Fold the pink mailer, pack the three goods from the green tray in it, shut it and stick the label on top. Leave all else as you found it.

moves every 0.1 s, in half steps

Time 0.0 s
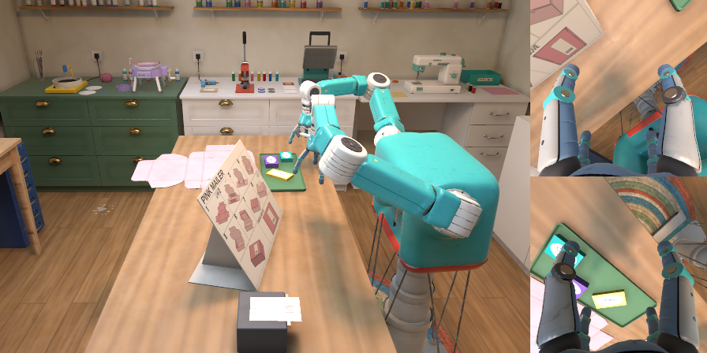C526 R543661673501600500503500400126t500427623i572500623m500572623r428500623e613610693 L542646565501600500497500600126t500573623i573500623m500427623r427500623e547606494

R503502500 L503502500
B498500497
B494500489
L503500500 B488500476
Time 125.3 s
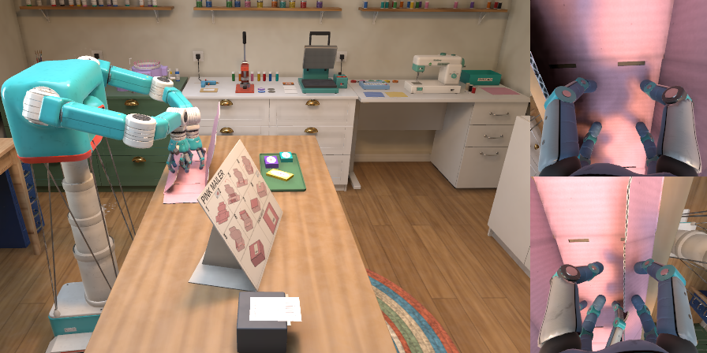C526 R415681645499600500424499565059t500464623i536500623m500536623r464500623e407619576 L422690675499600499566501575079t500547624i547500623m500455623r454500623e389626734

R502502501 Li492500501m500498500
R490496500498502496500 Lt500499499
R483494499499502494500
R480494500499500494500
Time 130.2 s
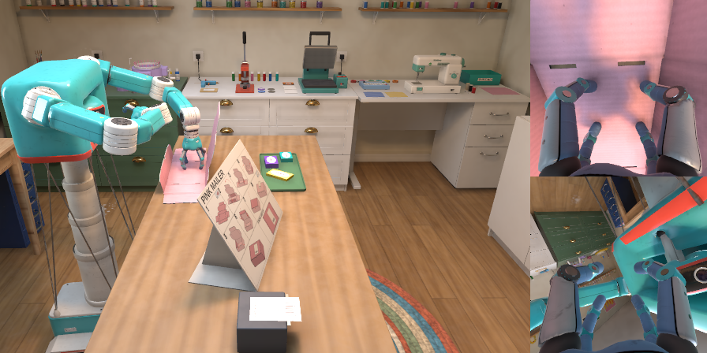C526 R370631654431525568457410490059t500464623i537500623m500536623r464500623e401613549 L422690675499600499566501575079t500546623i546500623m500454623r454500623e389626734

R569446526541542519500e479488455 Lr501500500
R585456521534548514500e478486454
R597468513529552512500e474488452
R607482503520556510500e471490449
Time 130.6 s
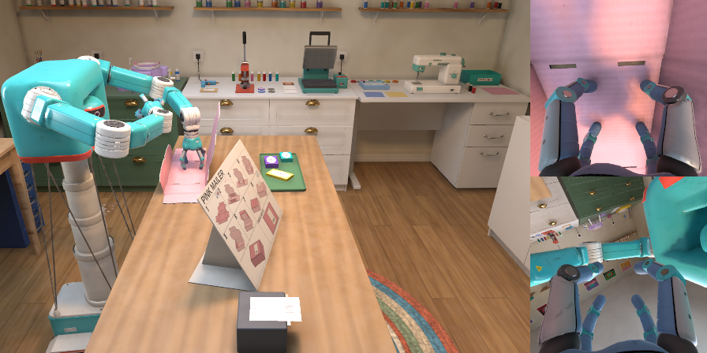C526 R389620657459499591461410482059t500464623i537500623m500536623r464500623e398613542 L422690675499600500566501575080t500547624i546500623m500454623r454500623e389626734

R613498492509558507500e468492450
R615514484502558504500e465494447
R614528472493556505500e464496451
R605544463485552506500e461500449
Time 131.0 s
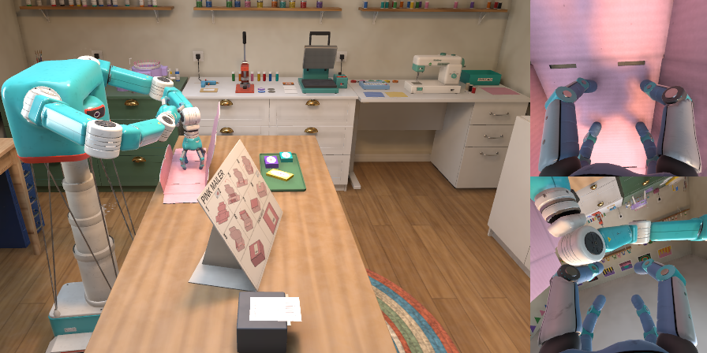C526 R413623652501499600459409500059t500464623i537500623m500536623r464500623e394610535 L422690675499600500566501575080t500547624i546500623m500454623r454500623e389626734

R597558454479548507500e458506449
R585568444473542509500e454510448
R568574439469534511500
R554578435464528513500e450512448
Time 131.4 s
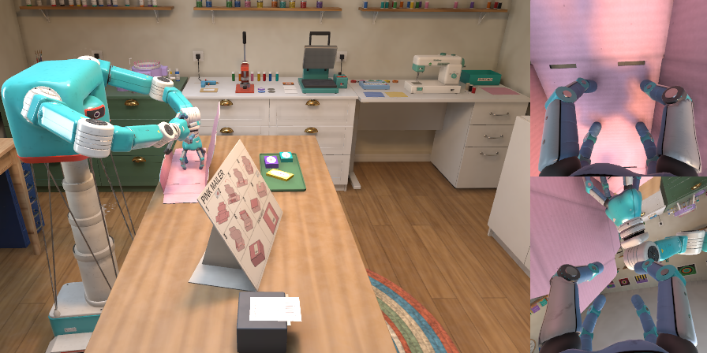C526 R427636641528518594467410527059t500464623i537500623m500536623r464500623e390607530 L422690675499600500566501575080t500547624i546500623m500454623r454500623e389626734

R538580433465522516500e447516448
R522576431464512517500e443522447 Lr500500501
R509572431467504520500e438530446
R496568433470498522500e440518447
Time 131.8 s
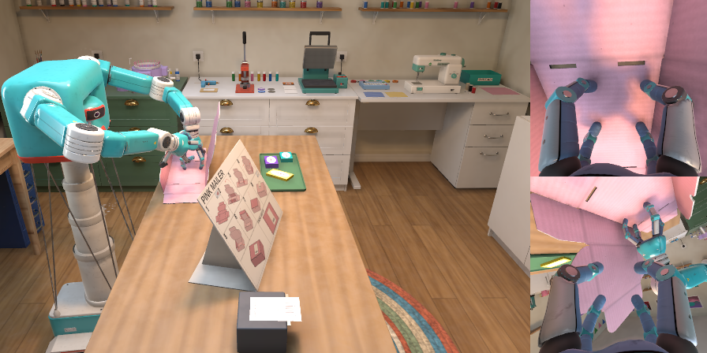C526 R429654626534548581483419555059t500464623i537500623m500536623r464500623e385609524 L422690675499600500566501575080t500547624i546500623m500454623r454500623e389626734

R489564433473496522500e446492452
R481552440475492521500e452474457
R475544447478490521500e457472464
R472536455482488519500e457470464
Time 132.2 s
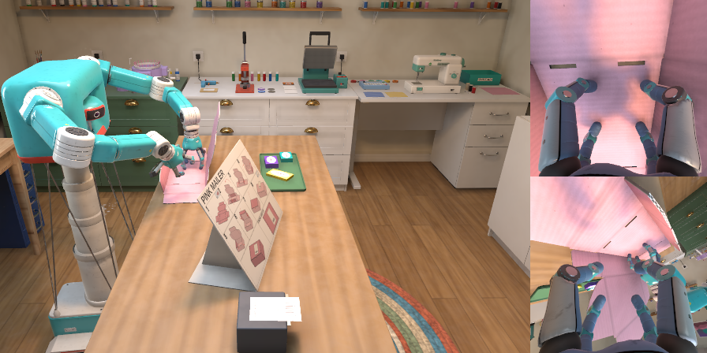C526 R422664614520565573491427568059t500464623i537500623m500536623r464500623e380610520 L422690675499600500566501575080t500547624i546500623m500454623r454500623e389626734

R469530462488486519500e459466465
R468520470492486517500
R471516475495488516500
R475512477496488515500 Lr499500500
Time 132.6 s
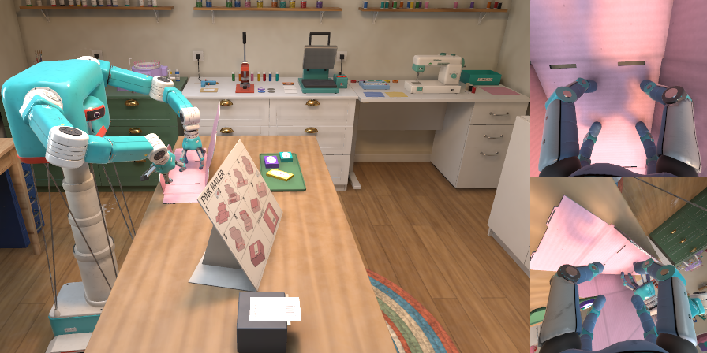C526 R413667608505570571493429571059t500464623i537500623m500536623r464500623e376609517 L422690675499600500566501575080t500547624i546500623m500454623r454500623e389626734

R479510481497488513500e466470476
R483506486500490510500e467468477
R489506489499494507500e467470477
R493506492499496507500e469474478
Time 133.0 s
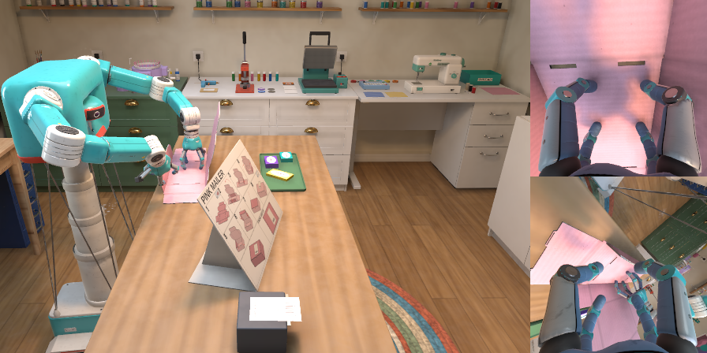C526 R407668606496571570494429571059t500464623i537500623m500536623r464500623e375608516 L422690675499600500566501575080t500547624i546500623m500454623r454500623e389626734

R499502494499496504500
Lm500499500
R507506498
hold
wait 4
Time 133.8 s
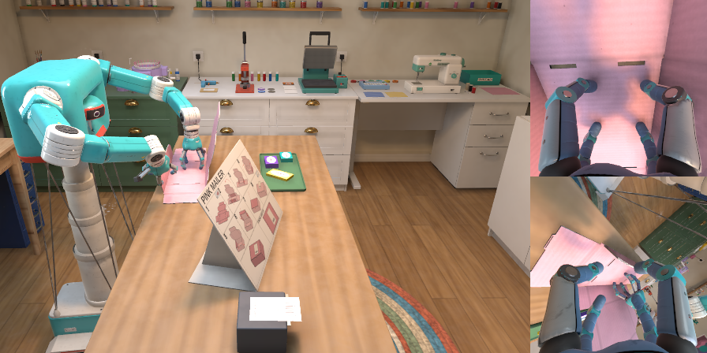C526 R407668605494571570493429571059t500464623i537500623m500536623r464500623e375607516 L422690675499600500566501575080t500547624i546500623m500454623r454500623e389625734

R509506495 Li495500501
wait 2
Lm500499501
hold
R511508499
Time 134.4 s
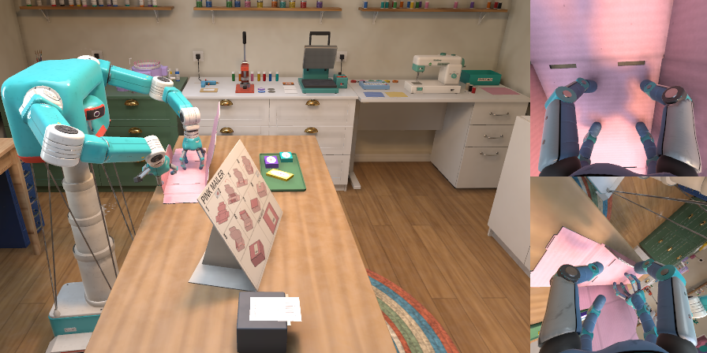C526 R407668605494571570493429571059t500464623i537500623m500536623r464500623e374607516 L422690675499600500566501575080t500547624i546500623m500454623r454500623e389625734

R538524500494500501500
R576548501484500500500
R594560503481500498500
R590560505483500499500
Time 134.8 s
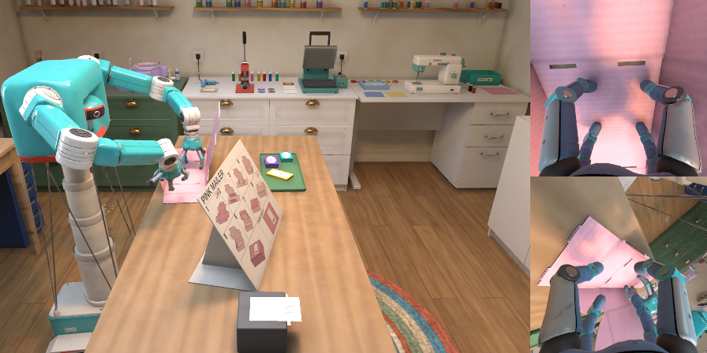C526 R416674605494575565493434575059t500464623i537500623m500536623r464500623e382613523 L422690675499600499566501575080t500547624i546500623m500454623r454500623e389625734

R562542503488500499500
R531520499e493476487 Li495500502
R514508498e481468472
Re478478473
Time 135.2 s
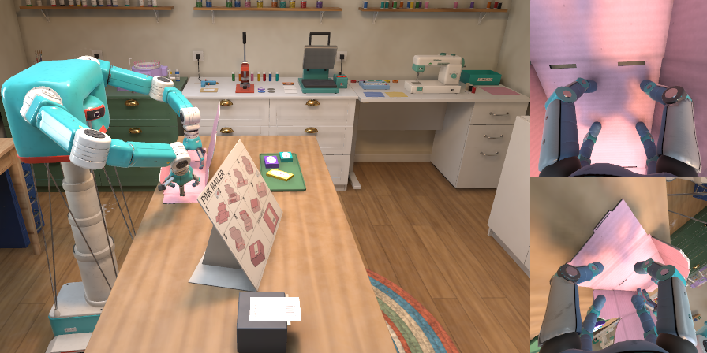C526 R425680606494579560493439579059t500464623i537500623m500536623r464500623e387615528 L422690675499600499566501575080t500547624i546500623m500454623r454500623e389626734

hold
hold
Rt500503500i506500501m500507500r493500500
Ri520500500m500522500r479500500
